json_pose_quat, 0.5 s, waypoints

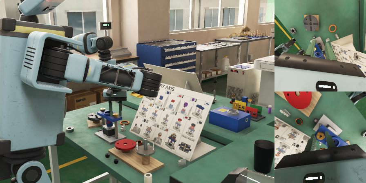R 376 -61 146, 0 1 -100, -76 65 0, 33. L 453 128 260, 0 1 -100, 79 -62 0, 33. Base. Camera -389 -1135 643, 62 73 -28, 76 -65 -2
{"right": {"position": [0.376, -0.061, 0.146], "rotation": [0.004, -0.420, 0.907, 0.003], "gripper": 0.033}, "left": {"position": [0.453, 0.128, 0.260], "rotation": [0.003, -0.899, -0.437, -0.002], "gripper": 0.033}, "base": [0.000, 0.000, 0.000]}

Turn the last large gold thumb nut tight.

{"right": {"position": [0.375, -0.059, 0.146], "rotation": [0.006, -0.827, 0.562, -0.002]}, "left": {"position": [0.453, 0.128, 0.261], "rotation": [0.004, -0.899, -0.438, -0.002]}}
